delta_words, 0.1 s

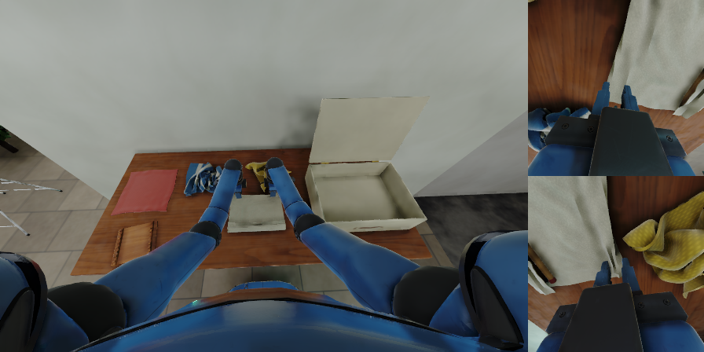R 46 815 496, 0 100 0, -5 0 100, 23. L -134 816 487, 0 100 0, 5 0 -100, 24. Base. Camera 858, 0 80 60, 100 0 0

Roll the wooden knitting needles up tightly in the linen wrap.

R down 16 near 3 L down 16 B500500500
